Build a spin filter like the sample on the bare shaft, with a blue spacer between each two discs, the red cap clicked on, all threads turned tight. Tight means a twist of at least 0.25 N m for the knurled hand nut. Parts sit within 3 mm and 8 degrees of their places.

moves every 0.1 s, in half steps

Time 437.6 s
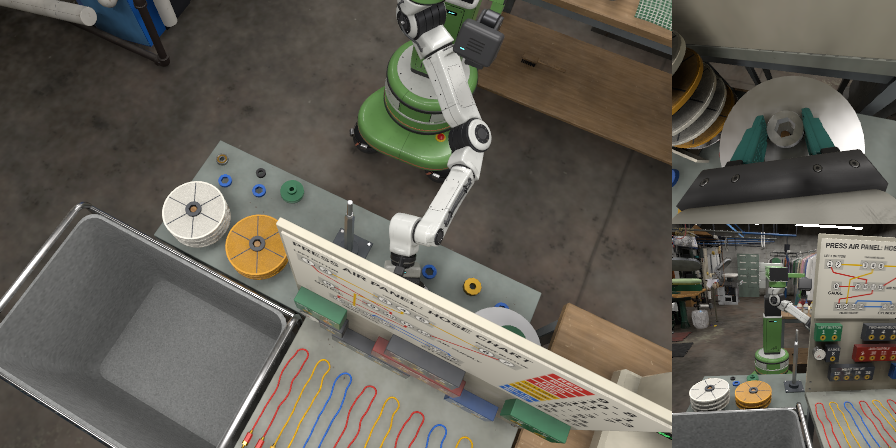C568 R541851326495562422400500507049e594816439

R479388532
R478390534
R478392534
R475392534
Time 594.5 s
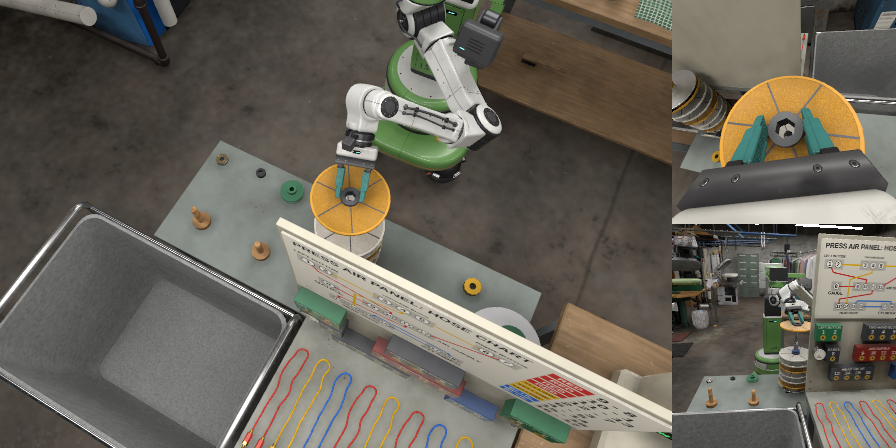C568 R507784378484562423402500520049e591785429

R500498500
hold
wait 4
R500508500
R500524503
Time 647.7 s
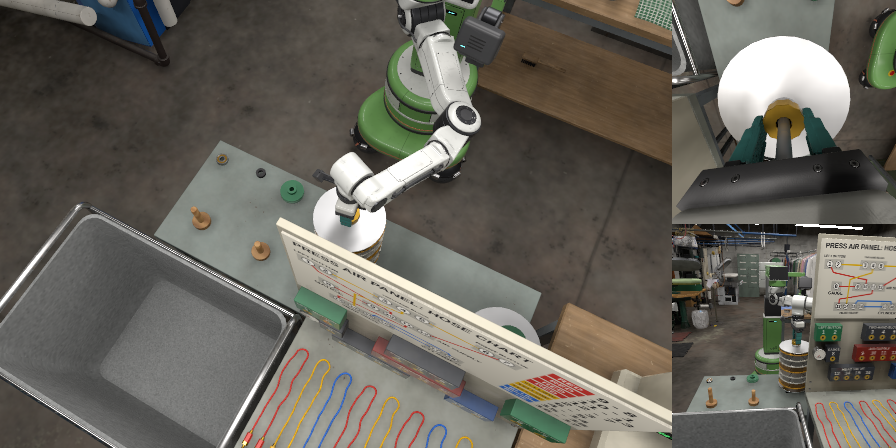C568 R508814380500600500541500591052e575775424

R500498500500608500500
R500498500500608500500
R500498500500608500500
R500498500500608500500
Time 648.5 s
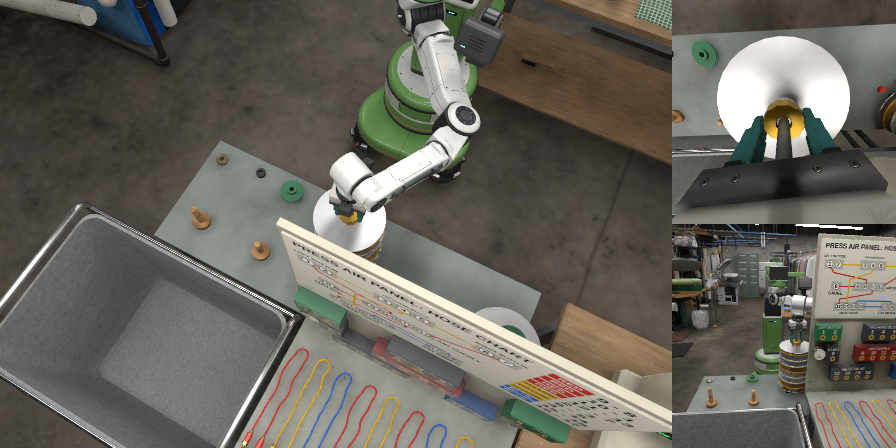C568 R508814380500600500590500457052e574776424

R500498500500608500500
R500498500500608500500
R500498500500608500500
R500498500500610500500
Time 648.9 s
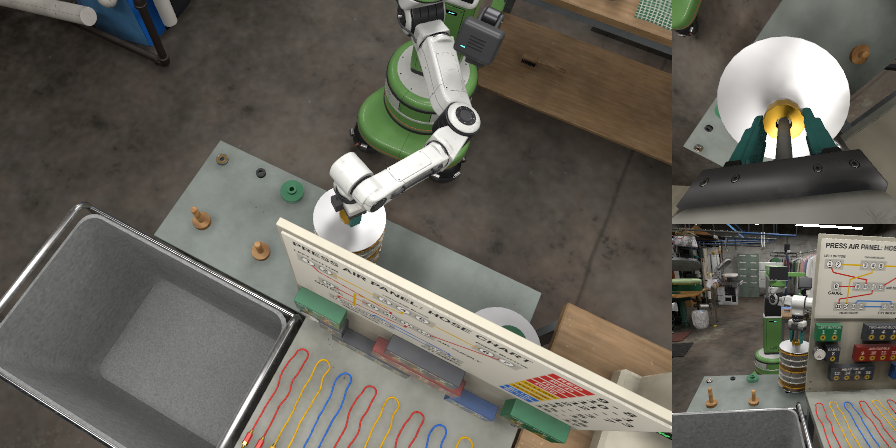C568 R508814380500600500534500406052e574776424

R500496500500610500500
R500496500500608500500
R500496500500600500500
R500496500500564500500
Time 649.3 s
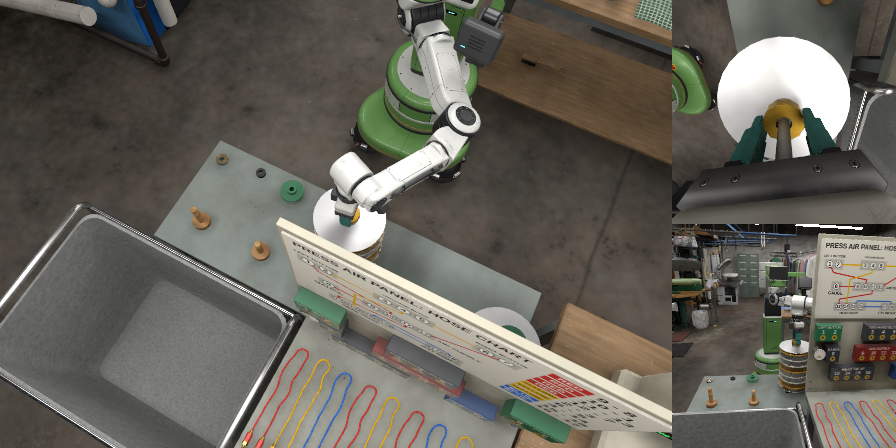C568 R508814380500600500458500409052e575776424

R500496500500526500500
hold
hold
R500496500500524500500e506482499
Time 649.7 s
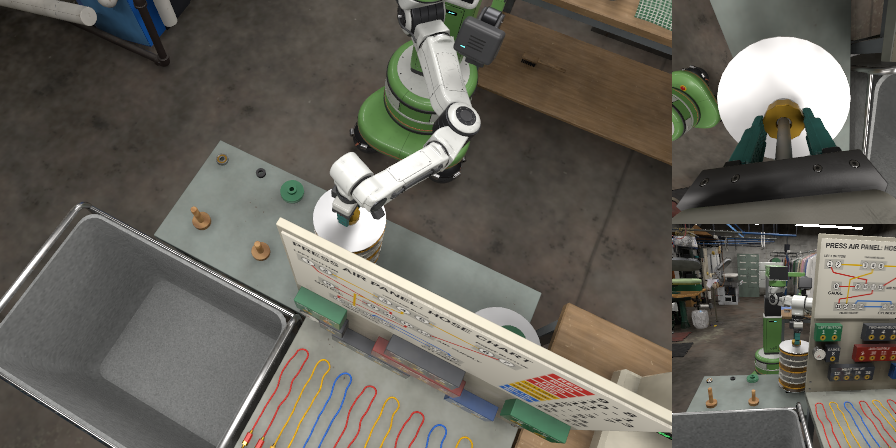C568 R508814380500600500449500414052e575776424

R501496498500544500500
R501496498500534500500
R500496500500514500500
hold
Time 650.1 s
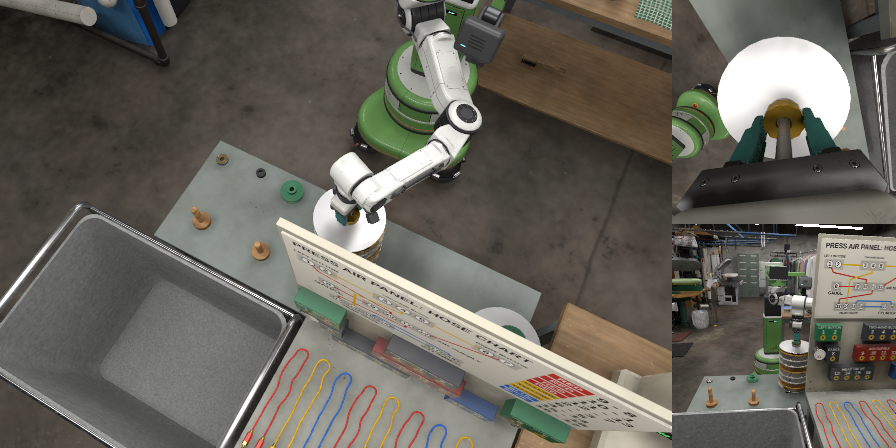C568 R508814380500600500433500426052e575774424

hold
R500496500500504500516
hold
hold
hold
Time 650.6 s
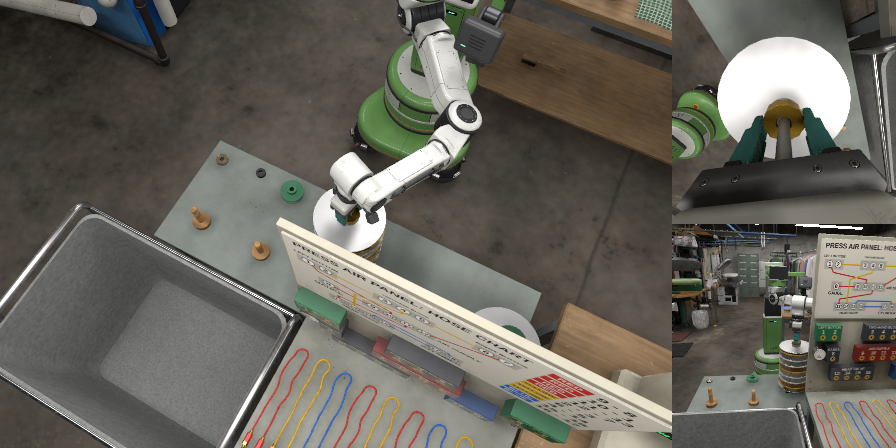C568 R508814380500600500432500427052e575774424

hold
Re504492501
hold
hold
hold
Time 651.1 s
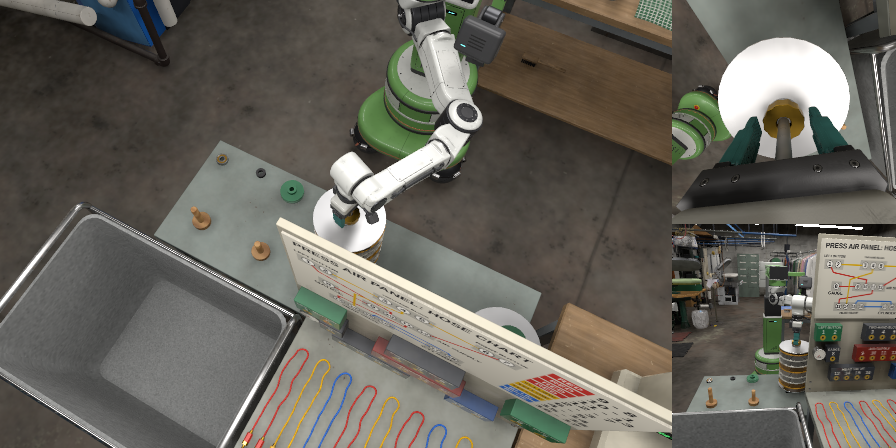C568 R508814380500600500431500427068e575773424

Re498512499
hold
R500500500500510500500
R500498500500548500500
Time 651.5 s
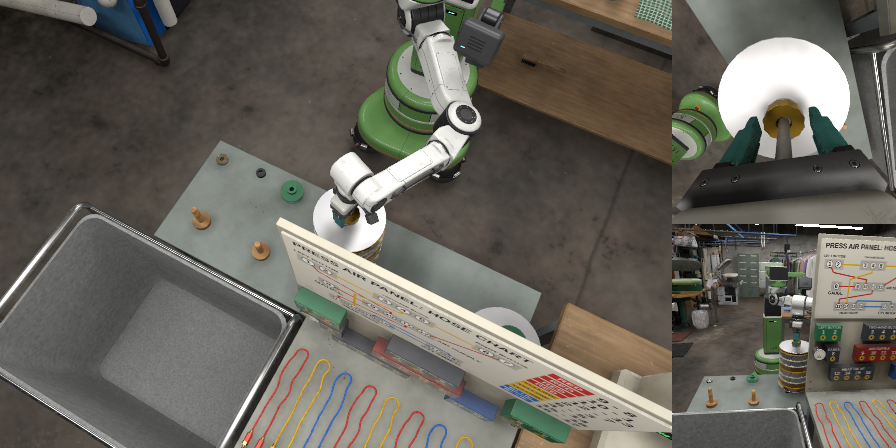C568 R508814380500600500430500429068e575775424

R500500500500586500500
R500500500500604500500
R500498500499598502500
R500498500494564501500
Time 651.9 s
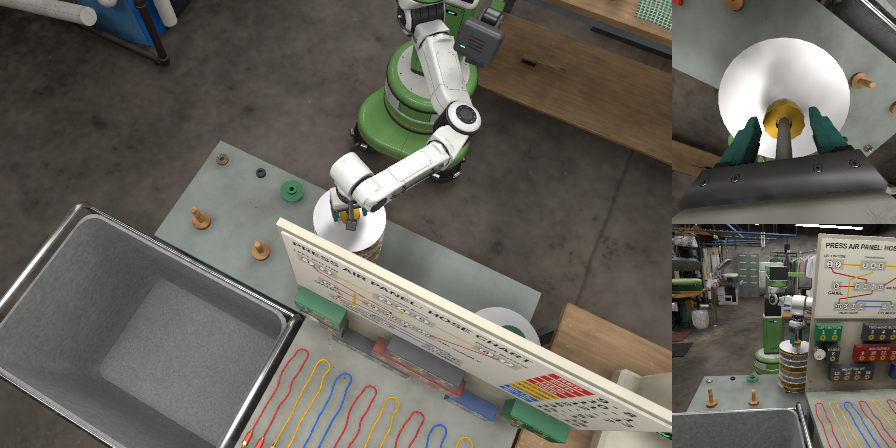C568 R508814380500600500401500488068e575775424

R501498498490528500500
R500496497483516502500e523494503
R499494494476518504500
R498492493473520504500
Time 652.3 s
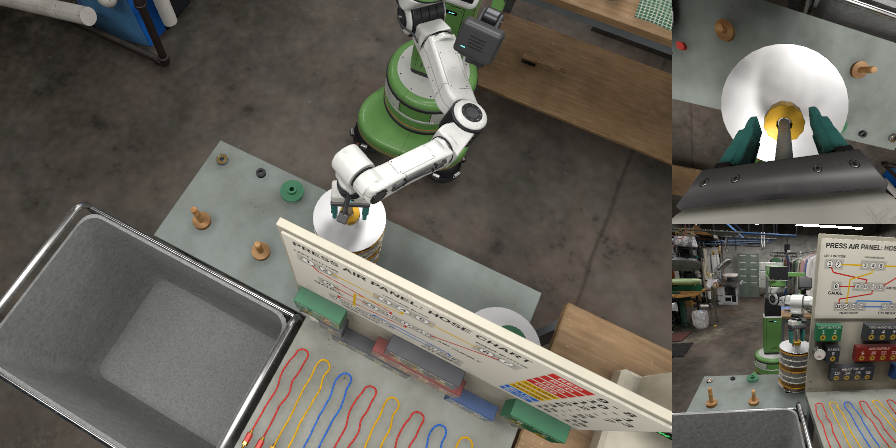C568 R508813379498599488400499507068e579774425

R496492492471522504500
R498490493471522504500
R500498500500500500500
hold
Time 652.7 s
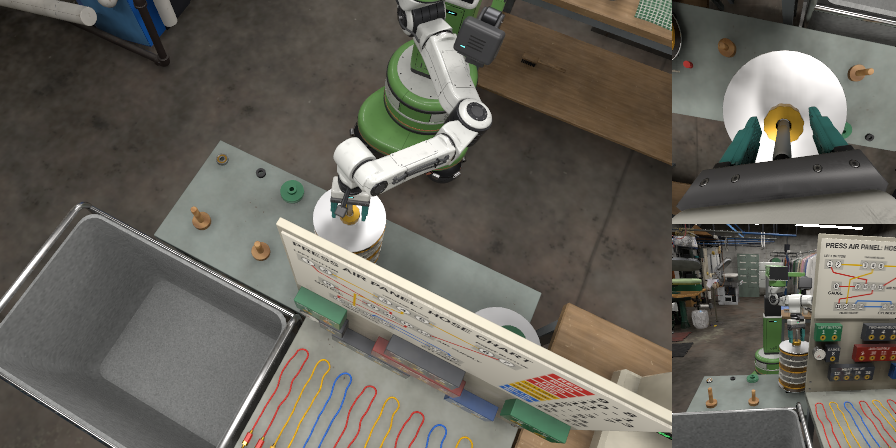C568 R507813379496598482401498513068e581775425

R500498500
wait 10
R500500500500500500500
hold
hold
hold
hold
hold
hold
Re503496500
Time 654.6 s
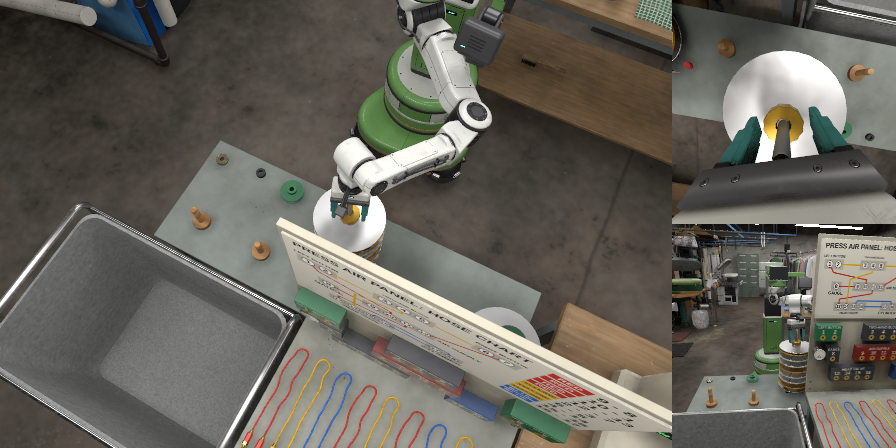C568 R507813379496598481401498513068e581775425

Re502492501
hold
Re503488503
Re505482504
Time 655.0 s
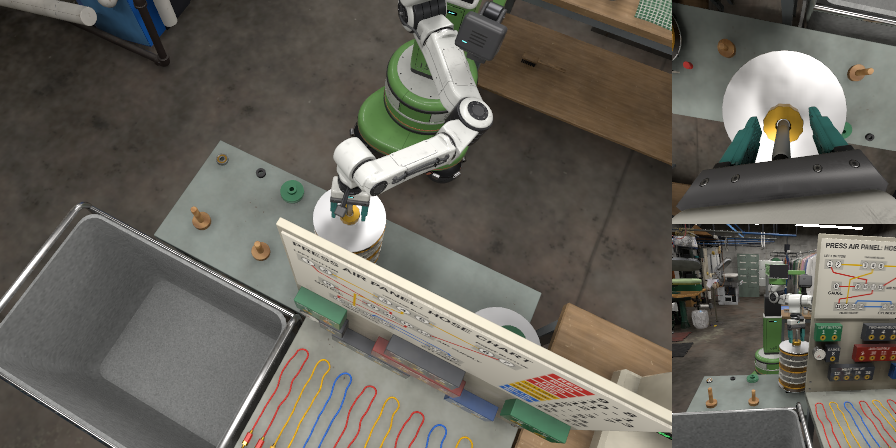C568 R507813379496598482401498513068e582773426

Re503478503
hold
Re502490501
hold
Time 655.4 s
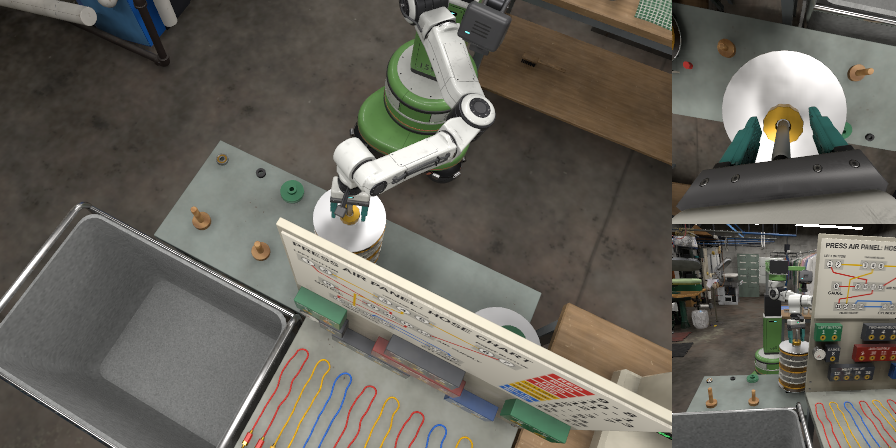C568 R507813379496598482401498513068e582770426

hold
hold
hold
hold
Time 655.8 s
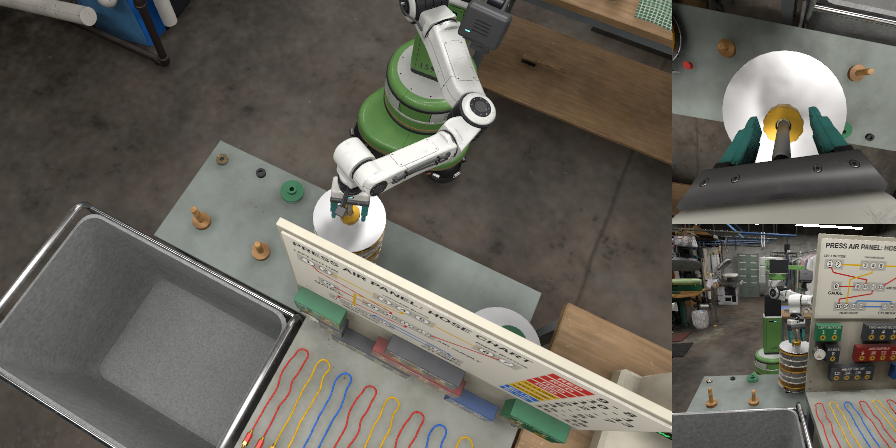C568 R507813379496598481401498513068e582769426

hold
R500496500496504502500
R500496497490506502500
R501494496483512502500
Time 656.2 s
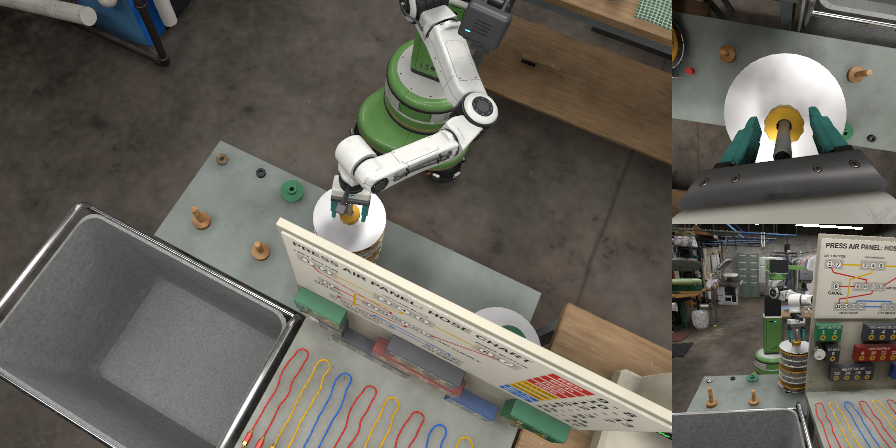C568 R507812378494597477401498516068e584769426

R498492496475518503500
R499492494471520504500e536516513
R499492494469518506500e539520516
R499496494467512506500e540518517
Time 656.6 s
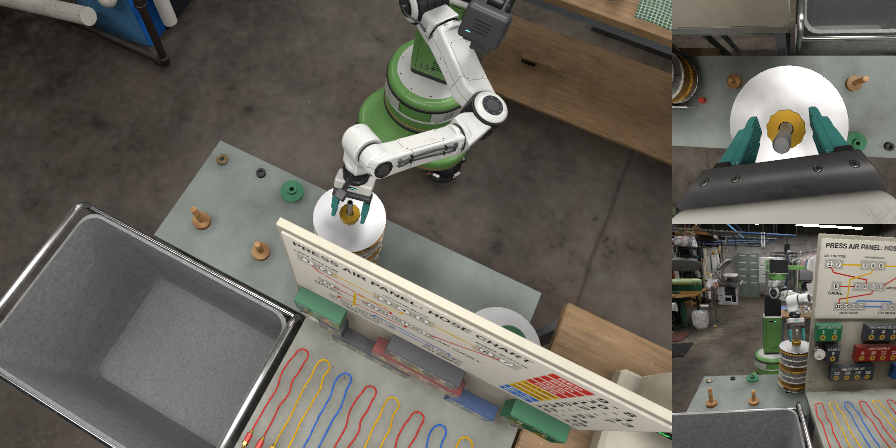C568 R507811377487590458404499529068e590772429

R500498500464508509500
R500498503463504511500
R500498503464500512500
R500500503466500511500
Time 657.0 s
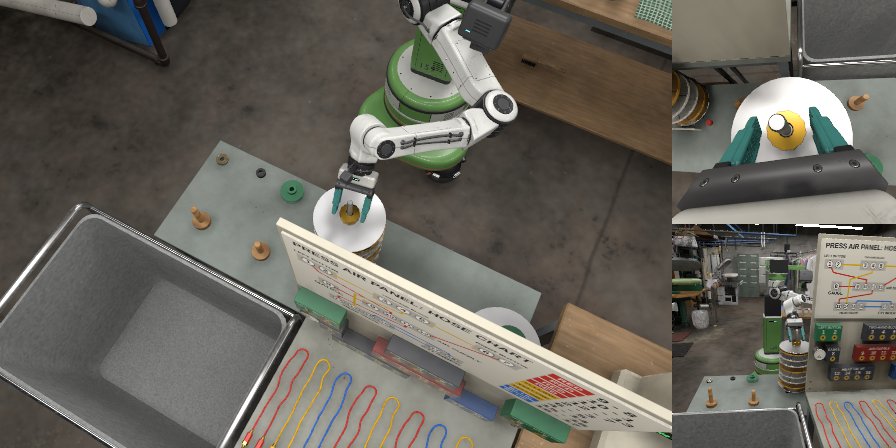C568 R507811377479574437405500531068e599776433

R502500504468500510500
R502498504475500508500
R500500503482500506500
hold
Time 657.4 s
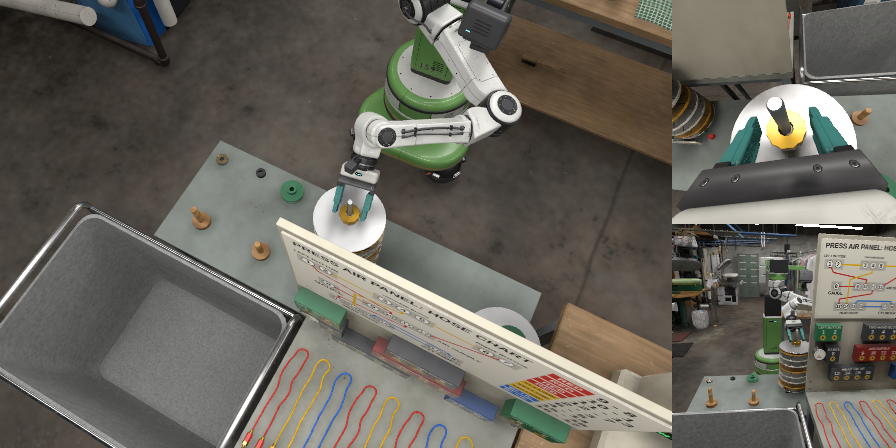C568 R507811378475562425405500531068e603781436

hold
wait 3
R500502500
hold
hold
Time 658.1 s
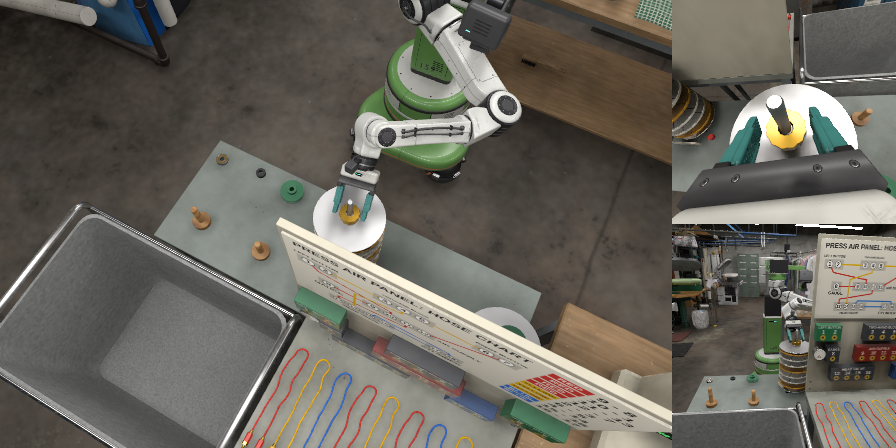C568 R507811378475562425405500531068e603782437

hold
R502494507
R503486518
R504476537
R498472553
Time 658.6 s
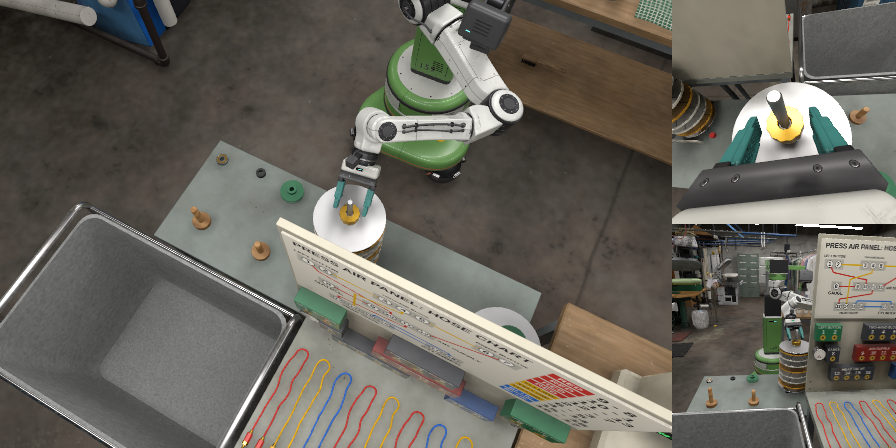C568 R508809382475562425405500532068e604780437

R477476566500502500500
R452486572500506500483
R430502570500510500500
R418516563500510500500
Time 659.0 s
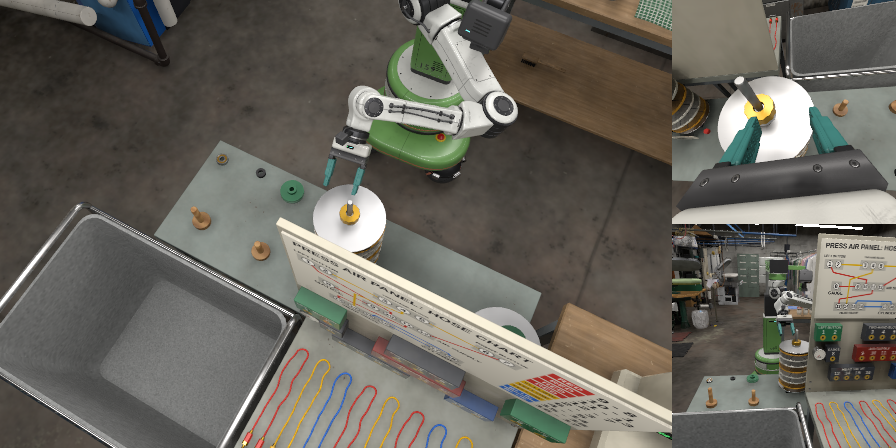C568 R499806396472561426406500535068e598779433

R412528560500512500500
R414536562500512500500
R420544561500512500500
R424554562500512500500e428540490
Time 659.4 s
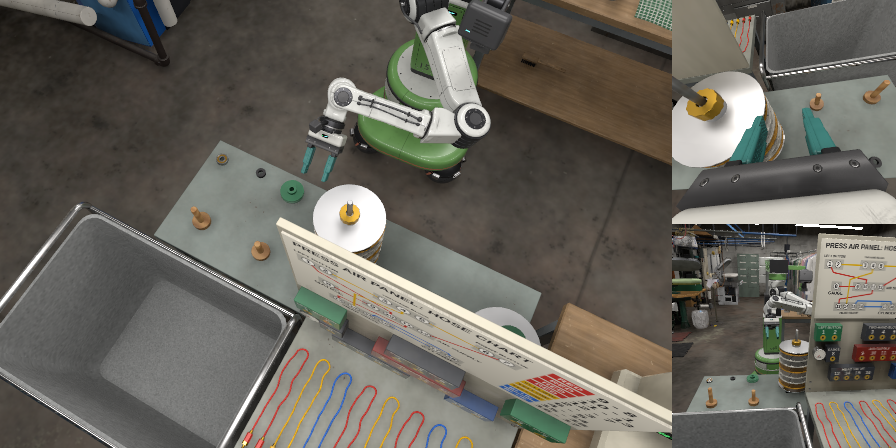C568 R481813409466561429410500543051e581783428

R430560561500514500500e432544499
R434564560500512500500
R436568556500512500500
R438572558500512500500
